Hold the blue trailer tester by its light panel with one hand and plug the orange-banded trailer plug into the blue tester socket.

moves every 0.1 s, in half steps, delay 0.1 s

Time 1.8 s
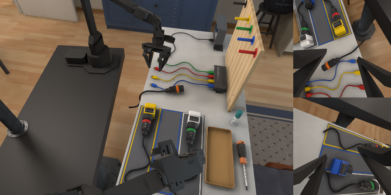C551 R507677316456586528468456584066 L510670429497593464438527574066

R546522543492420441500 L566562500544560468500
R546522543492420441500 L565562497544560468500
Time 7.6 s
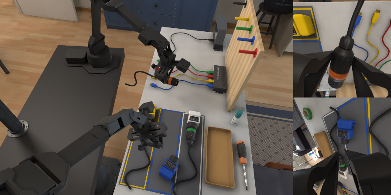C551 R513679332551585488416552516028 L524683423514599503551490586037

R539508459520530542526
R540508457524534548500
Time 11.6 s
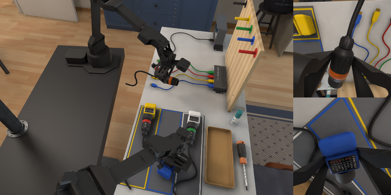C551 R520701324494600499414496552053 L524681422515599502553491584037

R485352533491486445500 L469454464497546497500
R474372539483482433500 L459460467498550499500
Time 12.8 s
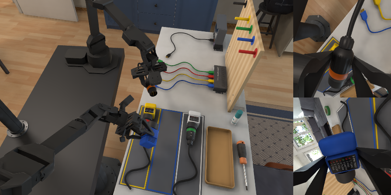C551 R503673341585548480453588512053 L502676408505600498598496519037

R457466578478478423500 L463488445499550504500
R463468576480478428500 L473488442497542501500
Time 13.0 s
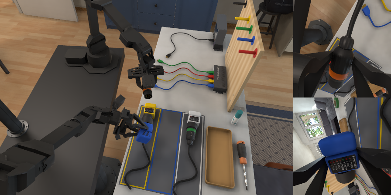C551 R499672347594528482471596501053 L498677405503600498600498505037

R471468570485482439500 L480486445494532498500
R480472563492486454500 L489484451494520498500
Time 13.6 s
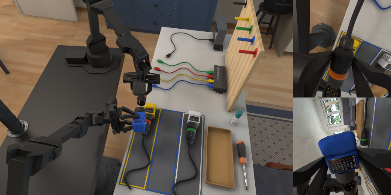C551 R494673358599495490504599488053 L494677397501600498599499487037

hold
hold
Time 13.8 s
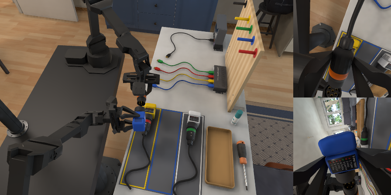C551 R495673359599495490504599488053 L494677397501600498599499487037

hold
L502478484492502493500
L500474478487500489500
L500478468487500489500
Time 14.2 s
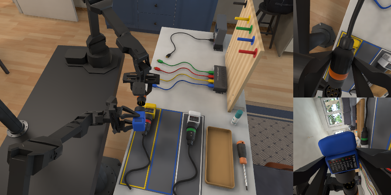C551 R495673359599495491504599488053 L495677396501600497599498487037

L498482461489500489500
L497482463
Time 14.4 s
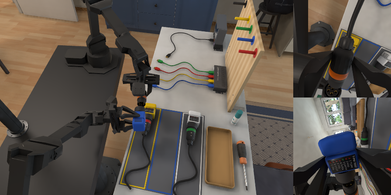C551 R495673359599495491504599488053 L495677395503600495599496488037

L499482463
L503484469
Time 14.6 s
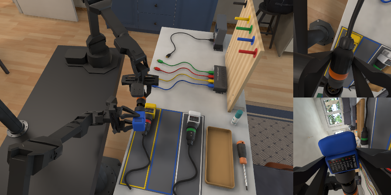C551 R495672359599495491504599488053 L494677393505600494599494488037

L504482474
hold
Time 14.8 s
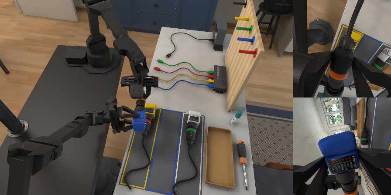C551 R495672359599495491504599488053 L494677391505600494599494488037

hold
hold
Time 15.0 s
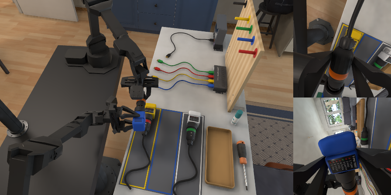C551 R495672359599495491504599488053 L494677390505600494599494488037

hold
R498472512 L501482485493498497500
R499470513504496495500 L500480483492498499500
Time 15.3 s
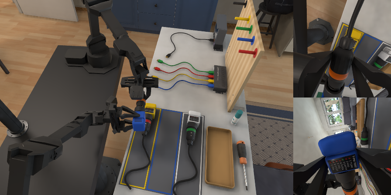C551 R494672359599495491504599488053 L494677390505600494599494488037

R499470515 L499480480490498498500
R499470515506494496500
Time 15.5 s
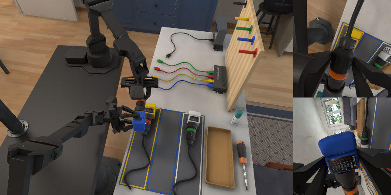C551 R495672359599494491505599488053 L494677390505600493599494488037

R499470513 L502480484490498498500
R499468513504496495500
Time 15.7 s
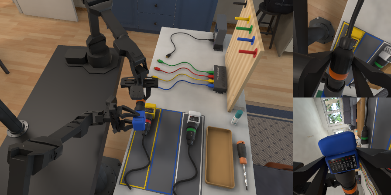C551 R495672360600494492505599488053 L494677389505600492599494489037

R498468510506496496500 L501480487
L500480489494500498500
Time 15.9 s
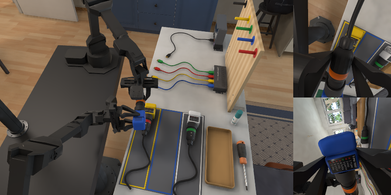C551 R495672360600494492505599488053 L493677389504599491599495489037

R497472507 L504480491
R498474506505498498500 L506480490495500496500
R497470507506498496500 L508478490
R497466507507498494500 L509478488
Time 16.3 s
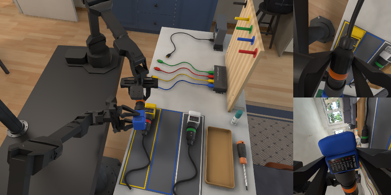C551 R495672360600494493505599487053 L493677389504600491599495489037

R496466509 L507478488
R498468512504496495500 L503480486493500497500
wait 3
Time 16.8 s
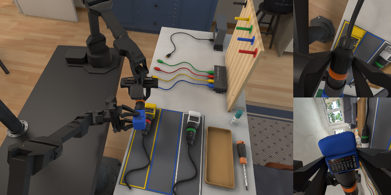C551 R495672360600494493506599487053 L493676388504599491599495489037

R482468525506492496500 L495474474491502496500
R467466541506486496500 L487468461486504497500
R454464558507480494500 L478460445482506495500
R441460571502476494500 L472454434481510495500
R433460581483474494500 L467452425479520494500
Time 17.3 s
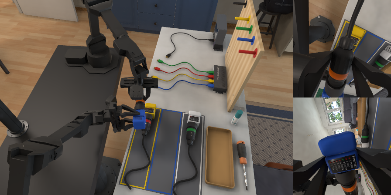C551 R495672361600494494506599487053 L493676388504599490599495490037

R426460587472472494500 L460452420478528491500
R423466584513470494500 L459454422478508496500
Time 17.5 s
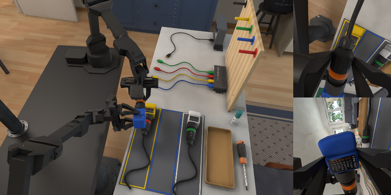C551 R495671361600493494505598482053 L493676387504599490599494488038

R424470582554466493500 L457454422477490500500
R424470582526468495500 L455454423477504498500
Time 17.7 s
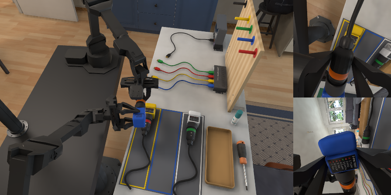C551 R495671362600493494506598483053 L494676387505599490599494488038

R424464582477472493500 L456454423479526494500
R424458582496470494500 L458456426478516496500
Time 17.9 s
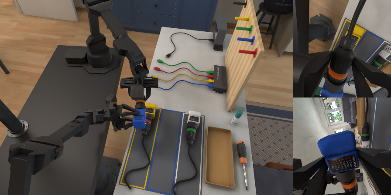C551 R495672362600493494506599490053 L493675387505599490600495492038

R424460580539468493500 L456454423477496498500
R425462578519470495500 L456454423478508496500
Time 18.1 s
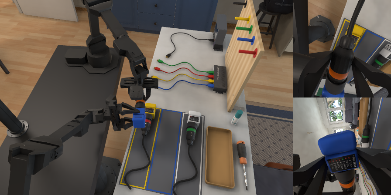C551 R495671362600493494506599484053 L493676387504599490599495489038

R424462580475474493500 L458454426479528494500
R424458580496472494500 L460456427479518494500
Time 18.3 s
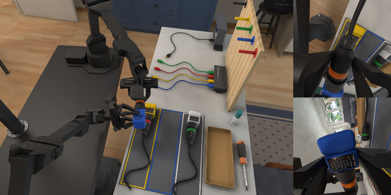C551 R495672362600493494506599490053 L493675387504599490600495492038

R427462579539468493500 L458456426477498498500
R428466577519470495500 L458454424477506498500
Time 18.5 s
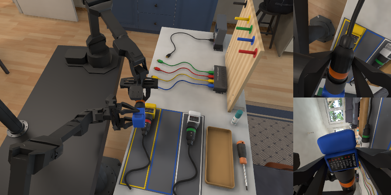C551 R494671363600493494506598484053 L493675387504599490599494489038

R428462577476472495500 L460456427479528494500
R427458579496472494500 L460456427478516496500
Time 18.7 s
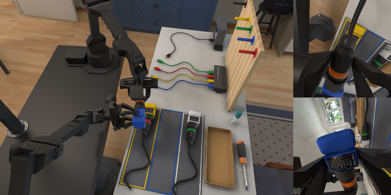C551 R494672363600493494506599490053 L493675386505599490600495492038

R428460577538468495500 L460454427477496498500
R430462576519470495500 L460452425477506498500
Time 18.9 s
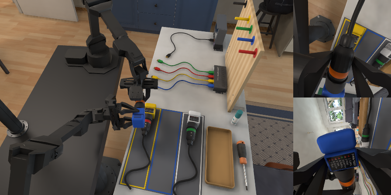C551 R494672363600493494506599484053 L493676386504599490599495489038

R428460575475474493500 L460454427479528494500
R428456577494472493500 L461454427479518494500
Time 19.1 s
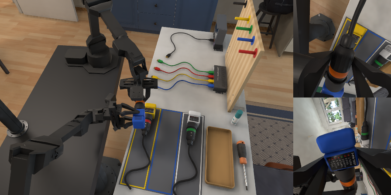C551 R494672363600494494506600492053 L493675386504599490600495493038

R428460575543470495500 L460454427477494498500
R429462574543470495500 L460452427477494498500
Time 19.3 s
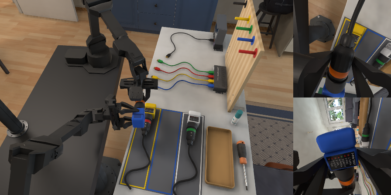C551 R494672363600493495506598484053 L493676386504599490599495489038

R428460575511472494500 L461454429478510496500
R428454577490474492500 L464456433479520494500
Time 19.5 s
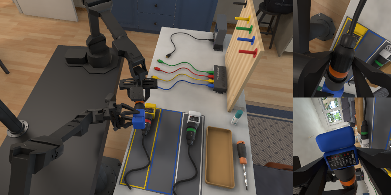C551 R494673363600494494506600495053 L492675385504599490600495494038

hold
R428456575498472493500
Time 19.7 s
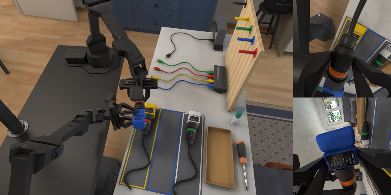C551 R494672363600493494506599490053 L493675385504599490600495492038

hold
hold
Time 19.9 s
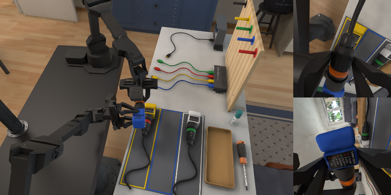C551 R494672363600493494506599489053 L493675385504599490599495491038

hold
hold
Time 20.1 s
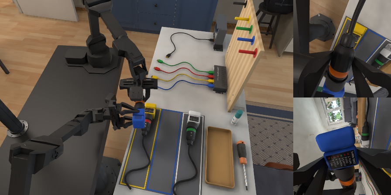C551 R494672363600493494506599488053 L493675385504599490599495491038

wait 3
R426456575483472494500 L460454431479530494500
R426454575475472493500 L458454430478536491500
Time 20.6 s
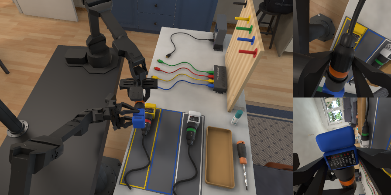C551 R494672363600493494506599488053 L493675385504599490599495491038

R426456575511470494500 L456452430476506495500
R430462572551468496500 L454452429476474501500
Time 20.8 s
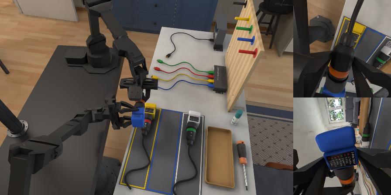C551 R494671364600492495506598480053 L493675386505599489599494484038

R430464572526470495500 L452452428477496498500
R430458572481474493500 L458454430479532492500
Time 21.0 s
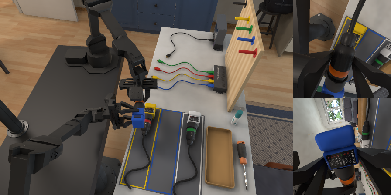C551 R494672364600493495506599492053 L492675385505599489600495495038

R426454575497472492500 L462454432479520494500
R428456571536470495500 L462454432477488500500
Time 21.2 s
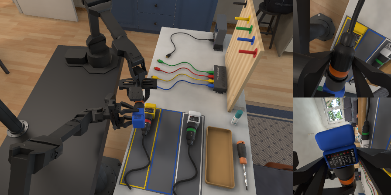C551 R494671364600493496507599485053 L492675385505599489599494489038

R430460570517472494500 L460454431477502498500
R430458572479476492500 L463454434479534492500
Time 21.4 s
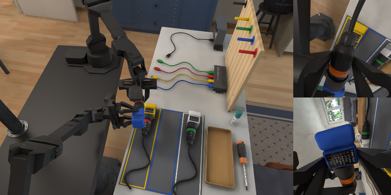C551 R494672364600493495506600492053 L492675384505599489600495495038

R429454574497474492500 L465456435479520494500
R432458570536470495500 L464456433477488500500
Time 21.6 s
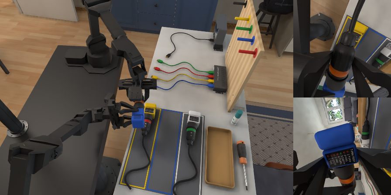C551 R493671364600493496507599485053 L492675385505599489599494488038

R433462569517472494500 L462456432477502498500
R432458570479476492500 L464456433479534492500
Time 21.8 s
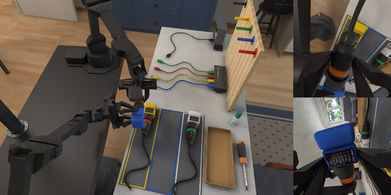C551 R493672364600493496506600493053 L492675384505599489600495495038

R430454572497474492500 L466456433479518494500
R432458570539472493500 L464456433477484500500
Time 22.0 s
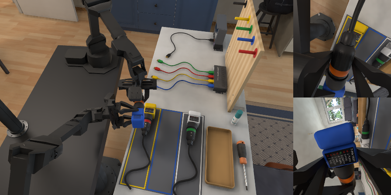C551 R493671365600493496507599488053 L492675384505599489599494491038

R435462569538472495500 L462456432478484500500
R432460570511474494500 L464458433480508497500
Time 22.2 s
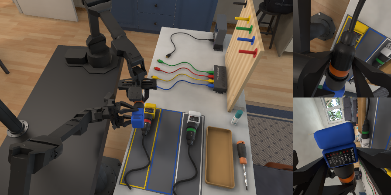C551 R493672365600493496507600493053 L491675384505599489600495496038

R432454572492474493500 L467458436481524495500
hold
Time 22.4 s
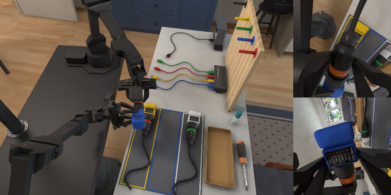C551 R494672364600493496507600494053 L491674384505599488600495496038

hold
R432456570502474494500
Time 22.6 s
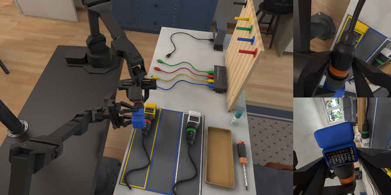C551 R493672365600493496507599490053 L492675384505599489600495493038

L465458435
hold
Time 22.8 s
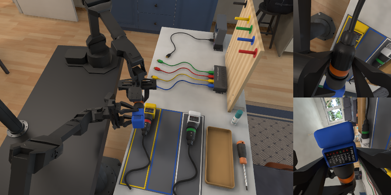C551 R493672365600493496507599490053 L492675384505599489600494493038

hold
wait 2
R427456573524470494500 L461456434479534492500
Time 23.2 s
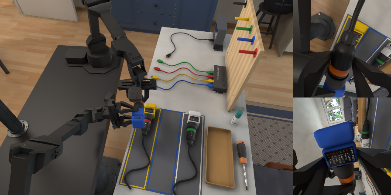C551 R493672365600493496507599489053 L492675384505599489600494492038

R425454574534468494500 L460454431478544490500
R425454574507470494500 L458454430476506495500
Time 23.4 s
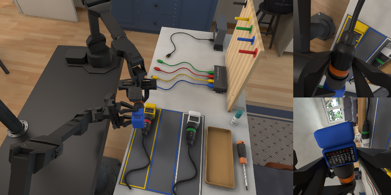C551 R493672365600493496507599490053 L492675384505599489599494490038

R427452573473474492500 L456456432475462503500
R429452574493472491500 L456456432477490500500
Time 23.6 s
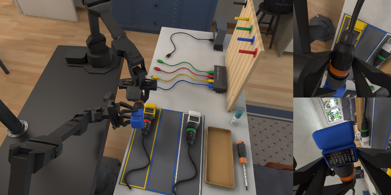C551 R493672365600493496507600495053 L492674384505599488599493484038

R427454573530470494500 L459456435480540490500
R425458574515470493500 L460456436479524494500
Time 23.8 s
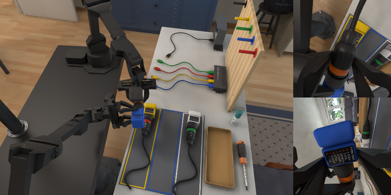C551 R493671365600492497507599485053 L491674383505599488600495499038

R425456574481474493500 L460456436476476501500
R430454572481474493500 L459456435476476501500
